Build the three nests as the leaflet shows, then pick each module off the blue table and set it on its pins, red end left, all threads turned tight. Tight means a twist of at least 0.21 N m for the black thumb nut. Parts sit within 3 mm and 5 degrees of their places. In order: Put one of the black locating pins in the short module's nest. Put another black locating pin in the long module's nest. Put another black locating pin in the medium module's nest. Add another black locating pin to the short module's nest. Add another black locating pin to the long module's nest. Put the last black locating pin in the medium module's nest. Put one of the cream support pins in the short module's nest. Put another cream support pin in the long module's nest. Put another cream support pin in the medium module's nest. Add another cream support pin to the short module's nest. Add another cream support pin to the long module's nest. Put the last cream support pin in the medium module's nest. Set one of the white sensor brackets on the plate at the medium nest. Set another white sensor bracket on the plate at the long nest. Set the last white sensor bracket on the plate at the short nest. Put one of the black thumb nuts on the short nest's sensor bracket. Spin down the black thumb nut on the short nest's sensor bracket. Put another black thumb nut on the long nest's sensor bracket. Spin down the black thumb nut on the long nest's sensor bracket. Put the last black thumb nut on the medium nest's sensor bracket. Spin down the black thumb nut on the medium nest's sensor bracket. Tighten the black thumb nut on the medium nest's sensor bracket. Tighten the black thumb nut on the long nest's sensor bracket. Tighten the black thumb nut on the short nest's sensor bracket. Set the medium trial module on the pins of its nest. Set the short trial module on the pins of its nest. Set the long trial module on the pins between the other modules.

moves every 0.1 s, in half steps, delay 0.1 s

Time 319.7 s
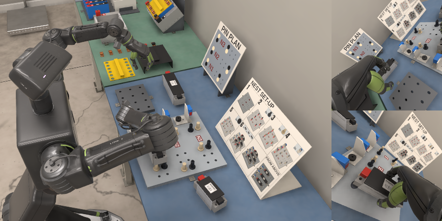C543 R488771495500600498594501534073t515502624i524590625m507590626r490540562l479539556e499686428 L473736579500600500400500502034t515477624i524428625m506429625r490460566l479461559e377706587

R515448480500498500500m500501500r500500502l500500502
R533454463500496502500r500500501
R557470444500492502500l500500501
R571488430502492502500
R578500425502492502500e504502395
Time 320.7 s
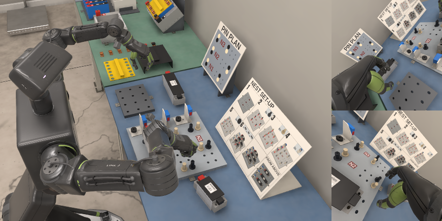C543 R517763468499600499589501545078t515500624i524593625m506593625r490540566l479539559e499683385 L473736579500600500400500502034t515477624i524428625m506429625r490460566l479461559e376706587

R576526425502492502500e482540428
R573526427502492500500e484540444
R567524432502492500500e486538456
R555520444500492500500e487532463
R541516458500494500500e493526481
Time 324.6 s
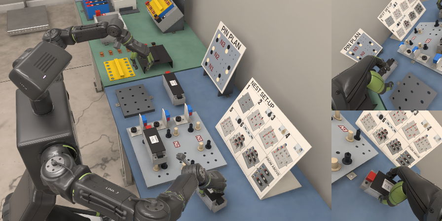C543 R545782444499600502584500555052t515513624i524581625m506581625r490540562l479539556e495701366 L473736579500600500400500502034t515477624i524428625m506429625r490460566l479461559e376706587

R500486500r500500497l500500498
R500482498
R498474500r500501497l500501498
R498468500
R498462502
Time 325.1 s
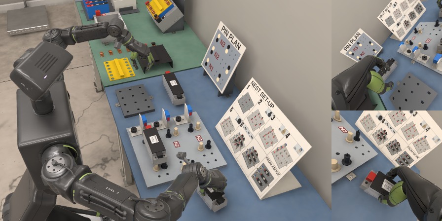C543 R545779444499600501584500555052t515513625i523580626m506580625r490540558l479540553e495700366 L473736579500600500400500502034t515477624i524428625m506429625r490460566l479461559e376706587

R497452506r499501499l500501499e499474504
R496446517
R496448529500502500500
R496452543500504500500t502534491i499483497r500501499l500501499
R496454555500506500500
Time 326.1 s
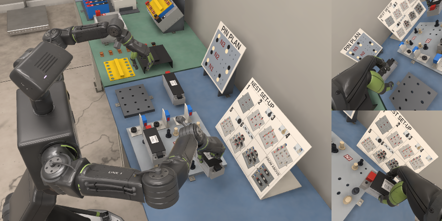C543 R543759470498600501588501548052t515514624i523580626m506580625r490542556l478542551e500689383 L473736579500600500400500502034t515477624i524428625m506429625r490460566l479461559e376706587

R489472598502508500500e512490599
R489476596500508500500e506494600
R489482594500508498500e500498601
R490486586502508498500
R491490578502508498500
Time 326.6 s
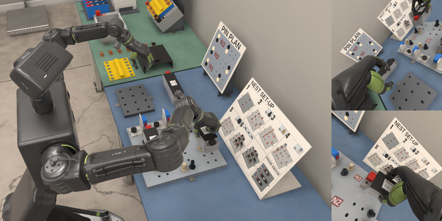C543 R541756497498600501591501541052t515514624i523580626m506580625r490542556l478542551e503687410 L473736579500600500400500502034t515477624i524428625m506429625r490460566l479461559e376706587

R491494570
R492496562502504500500
R495502549500506500500
R494508541
R496512529502502498500
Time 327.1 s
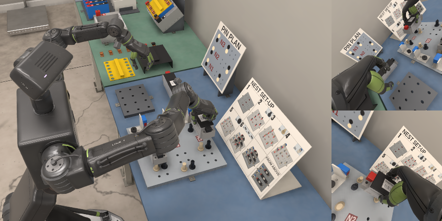C543 R539758515498600501593502536052t515514624i523580626m506580625r490542556l478542551e500690429 L473736579500600500400500502034t515477624i524428625m506429625r490460566l479461559e376706587

R496514517
R497510505t501534491r500501500
R498506498
R497500496
hold
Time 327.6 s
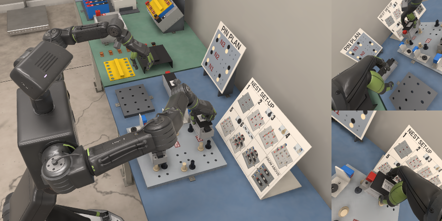C543 R539763519498600502593501536052t515514624i523580626m506581625r490543556l478542551e499694435 L473736579500600500400500502034t515477624i524428625m506429625r490460566l479461559e376706587

R498490498
hold
R497492496
R495498497500502500500
R495504497
R495510497498502500500
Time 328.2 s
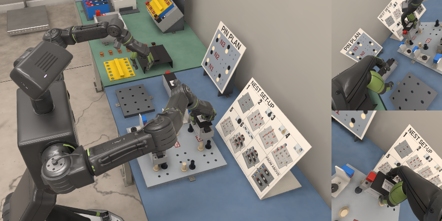C543 R538763519498600502594501535052t514514624i523580626m506581626r490543556l478542551e499695435 L473736579500600500400500502034t515477624i524428625m506429625r490460566l479461559e376706587

R495510497
R495506497
R497502496
R497500496
R497500496
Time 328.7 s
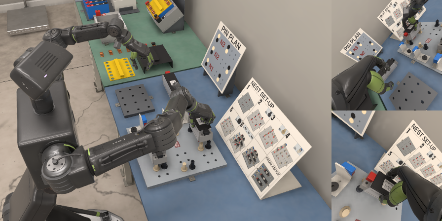C543 R538768519498600501594502534052t514514624i523580626m506581626r490543556l478542551e499697436 L473736579500600500400500502034t515477624i524428625m506429625r490460566l479461559e376706587

R497502496
R497504496
R497502496
R497502496
R497500496e501520504 Le504498501
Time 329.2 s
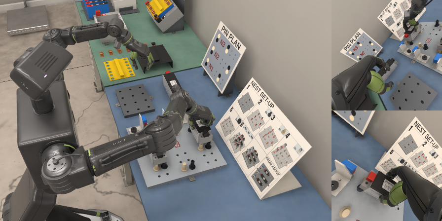C543 R538771519498600501594502534052t514514624i523580626m506581626r490543556l478542551e499699437 L473736579500600500400500502034t515477624i524428625m506429625r490460566l479461559e376706587

R497498496e502520502
R499494496500500500500
hold
hold
hold
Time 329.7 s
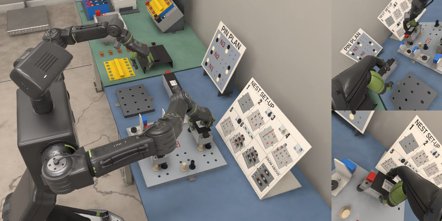C543 R538772519498600501594502534052t514514624i523580626m506581625r490543556l478542551e499701436 L473736579500600499400500502034t515477624i524428625m506429625r490460566l479461559e376706587

R497498496t501518497i500491499m500491498
Rt500499500i500499500m500499500
Rt500498500i500502500m500502500
Rt500496500i500504500m500504500
Rt500490500i500510500m500510500r500499502l500499501
Ri500510500m500509500r500500504l501498505
Rt501495500i500504500m500504500r500499504l500499503
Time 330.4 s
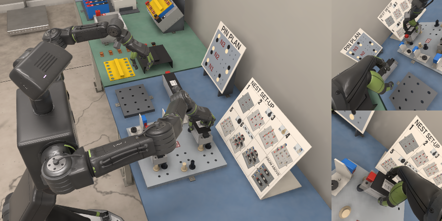C543 R538772519498600501594502534068t514505625i524588626m506588626r490542557l478541552e499701436 L473736579500600499400500502034t515477624i524428625m506429625r490460566l479461559e376706587

R498498498t501500500i500499500r500497504l501499505
R498490498t500502500r500498504l501499504 L502500498t500513500i499488500m500488500
R497474496r500498503 L506504501500498500500t500522500i499478500m500478500
R498460486t500501500m501499500r500500502l500499502 L513510506500496500500
R498452472500502500500r500500502 L522518511500494500500
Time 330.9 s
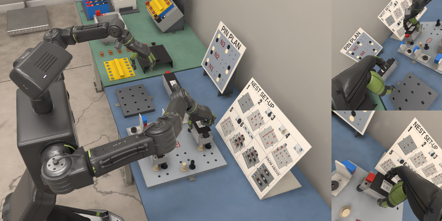C543 R538768519498600500594502534071t515504624i523590626m506590626r490540564l479539558e499700436 L474737580500600499400500501065t515493624i523412626m506413626r490460566l479461559e377706587

R497454448500504502500l500500501 L530524514502492500500t500504500
R497458422500506502500 L537530519502492500500
R497464406500506500500r500500501 L541536523500490500500
R496468398500506500500 L543538522500488498500
R494472396500508502500 L544538524502488498500
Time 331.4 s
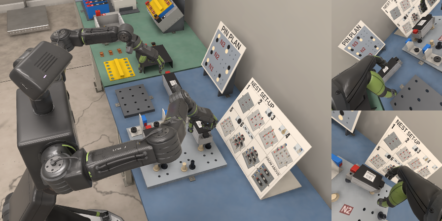C543 R537757501498600501595501531070t515504624i523590626m507589626r490540566l479539559e502691420 L484746585500600499400500493078t515500624i523407625m506407625r490460566l479461559e384707588

R494476396500508502500 L544538526502488500500
R494476396500508502500 L544540526502488500500
R493478394498506502500 L546540524500488500500
R494480396498506500500 L544538524500490498500
R496480396500508500500 L544538524502490498500
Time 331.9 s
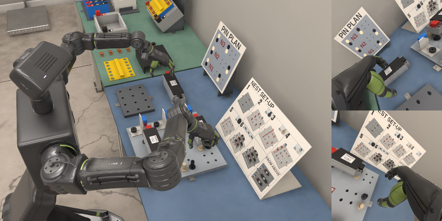C543 R536751473498600501597502524070t515504624i523590626m507589626r490540566l479539559e501685393 L497757593500600499402500482078t515500624i523407625m506407625r490460566l479461559e396711588

R494482396500508502500 L544536524502488500500
R493482394498506502500 L541536523502488500500
R494482396498506502500 L537532519502490500500
R494484396500508502500e454506417 L530526516502492500500
R494484396500508500500 L522518513502494498500
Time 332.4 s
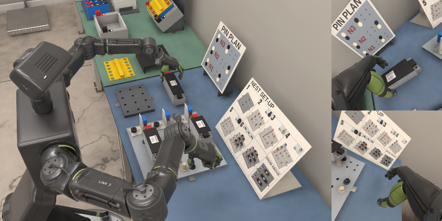C543 R535746445498600501598502517070t515504624i523590626m507589626r490540566l479539559e492686367 L508767600500600500404500473078t515500624i523407625m506407625r490460566l479461559e409715586

R494484398500506500500 L515512508
R494484398498506502500 L509506505500498500500
R494484398498508502500
R493486402500508500500
R493488408500506500500
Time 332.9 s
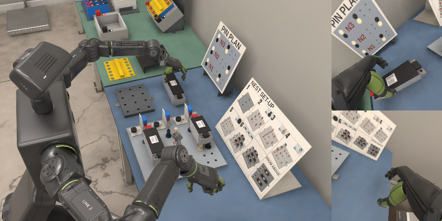C543 R534742417498600501599502510070t515504624i523590626m507589626r490540566l479539559e476692346 L512770602500600500404500471078t515500624i523407625m506407625r490460566l479461559e414717585

R496490424500504500500
R497490446500504500500 L498498500
R498494470
R498498488
R498498498
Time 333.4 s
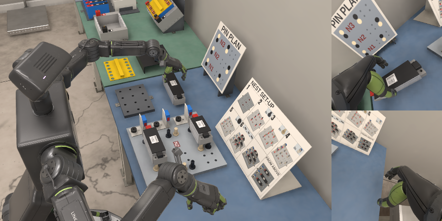C543 R534740401498600502600501507070t515504624i523590626m507589626r490540566l479539559e465700336 L512770602500600500404500471078t515500624i523407625m506407625r490460566l479461559e414717585

hold
hold
hold
L492508503
L489520506500498498500
L491534505
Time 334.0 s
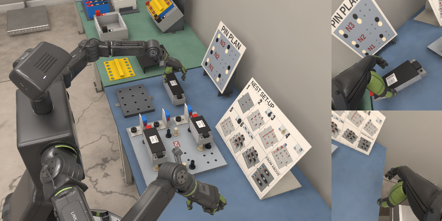C543 R534740401498600501600502507070t515504624i523590626m507589626r490540566l479539559e464700336 L511771602500600500404500471078t515500624i523407625m506407625r490460566l479461559e413717585

L494542501
L498536500
L498526500
L498512498
L498502498
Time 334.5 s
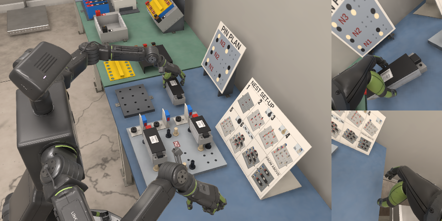C543 R534740401498600501600502507070t515504624i523590626m507589626r490540566l479539559e465700336 L510780603501600500405501470078t515500624i523407625m506407625r490460566l479461559e413721584

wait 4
L500496500
hold
hold
hold
Lt500495500i500505500m500505500
hold
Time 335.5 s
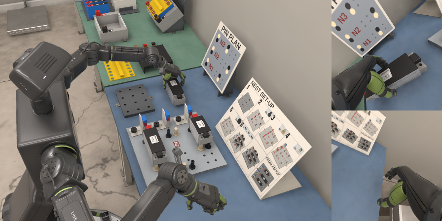C543 R534740401498600501600502507070t515504624i523590626m507589626r490540566l479539559e464700336 L511781603501600500405501470078t515500624i523407625m506407625r490460566l479461559e413721584

Lt500495500i500505500m500505500
L498500498t500495500i500505500m500505500
Lt500495500i500505500m500505500
Lt500495500i500505500m500505500
Lt500496500i500505500m500505500
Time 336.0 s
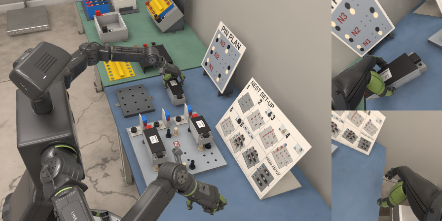C543 R534740401498600501600502507070t515504624i523590626m507589626r490540566l479539559e464700336 L511781603501600500405501470062t515492624i523415625m506415625r490460566l479461559e413721584

Lt500496500i500505500m500505500
L498496500t500501500i500505500m500505500
Lt500494500i500503500m500503499
Lt501481498i500508499m500508498r500499498l500500498
Lt502468494i499513498m500513496r500500497
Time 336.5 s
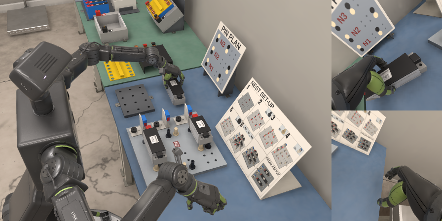C543 R534740401498600501600502507070t515504624i523590626m507589626r490540566l479539559e464700336 L511781603501600500405501470055t515490624i523420625m506420625r490460566l479461559e413721584

Lt502466493i499515498m500515496r500500497l501500497
L498490500t502466492i499518497m500517496r500500497
L498486500r500500497l501499498
L498482500m499518495r500500497l500500498
L498476498i498518497r500500497l500500498
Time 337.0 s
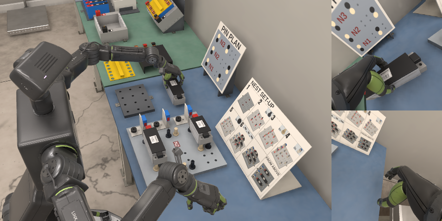C543 R534740401498600501600502507070t515504624i523590626m507589626r490540566l479539559e464700336 L510781603500600499405500470052t516487625i524420625m507420625r490460561l479460556e413721584

L498468498
L500456498r500499497l500499498
L501448496
L501432492
L500424488t503465491m500517495r500499499l500499498
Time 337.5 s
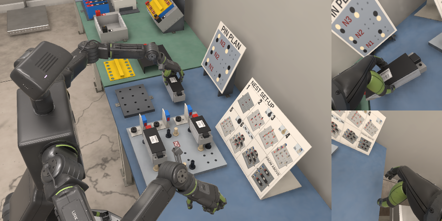C543 R534740402498600501600502507070t515504624i523590626m507589626r490540566l479539559e464700336 L510775603500600500405500470052t515487625i524420625m506420625r490459557l479460553e412719585

L501424480
L499432466
L502434453r499499499
L502436441
L504440427
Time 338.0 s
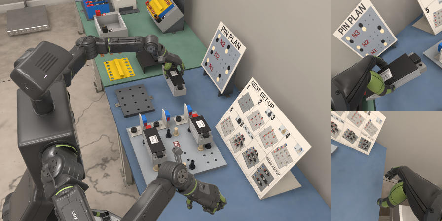C543 R534740402498600501600502507070t515504624i523590626m507589626r490540566l479539559e464700336 L511759595501600500405501470052t515487625i524420625m507420625r490458556l478459551e411714586

L504446413
L505452402e522482495
L506458396e529484492
L505464392e537488489
L505470390500498500500e546494484
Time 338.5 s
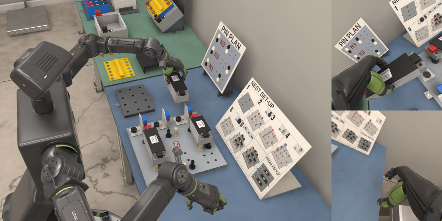C543 R534740401498600501600502507070t515504624i523590626m507589626r490540566l479539559e464700336 L513749570501600500405501470052t516487625i524420625m507420625r490458556l478459551e415711585

L505478390e550494481
L507480390e555496476
L505488392500500502500e561494471
L505490390e562494467
L503494393e565498461
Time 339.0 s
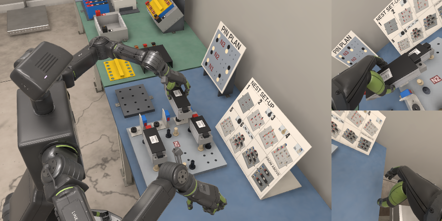C543 R534740401498600501600502507070t515504624i523590626m507589626r490540566l479539559e464700336 L515748540501600500405501469052t516487625i524420625m507420625r490458556l478459551e428710579

L504498395e566498454
L503504403e564504451
Re505490503 L502506409500498500500e560504451
L501510421e550506453
L502514429e542512456
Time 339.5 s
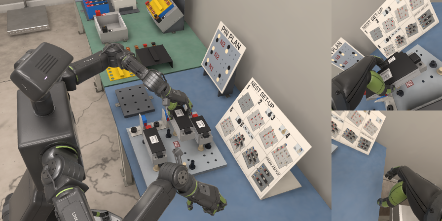C543 R534740401498600501600502507070t515504624i523590626m507589626r490540566l479539559e464700336 L517751513500600500405501468052t516487625i524420625m507420625r490458556l478459551e445711567

L500518443e533512463
L500516454e528512466
L499518466e520512473
L499518478t501466491r500499500e512508484
L497516490e505512491
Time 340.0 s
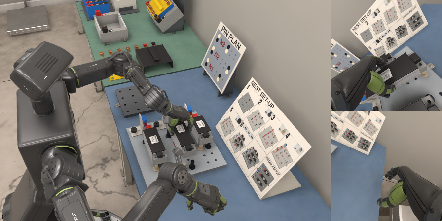C543 R534740401498600502600502507070t515504624i523590626m507589626r490540566l479539559e464700336 L518759500500600500405501468052t516487625i524420625m507420625r490458556l478459551e453715557

L495510497e501510496
L496498501e502500498
Le502500498
hold
hold
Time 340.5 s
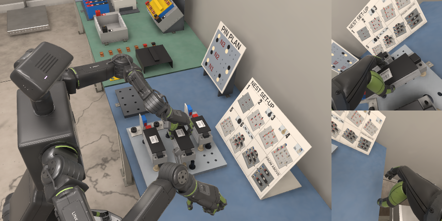C543 R534740401498600501600502507070t515504624i523590626m507589626r490540566l479539559e464700336 L518763499500600500405501468052t515487625i524420625m507420625r490457556l478459551e454718556

L496490501
hold
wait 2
L494488503
hold
L496488501
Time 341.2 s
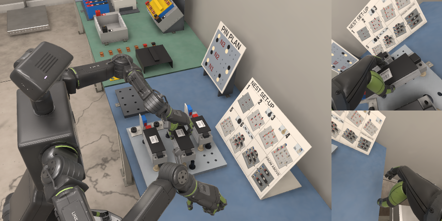C543 R534740401498600501600502507070t515504624i523590626m507589626r490540566l479539559e464700336 L518763499500600500405501468052t515487625i524420625m507420625r490457556l478459551e453718557

hold
L498488500
L497498506496498499500
L498508512494496497500e491508509
L497506510e493508507
L499498504e498502502
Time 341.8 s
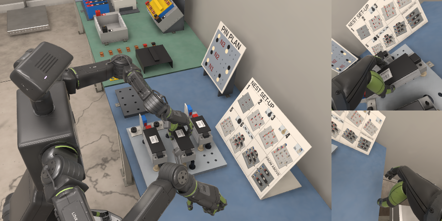C543 R534740401498600502600502507070t515504624i523590626m507589626r490540566l479539559e464700336 L518766500501600498406500466052t515487625i524420625m507420625r490457556l478459551e452720558

L498496500e500502500
L496498501e502500498
L496498501
L496498501
L496500503498500500500
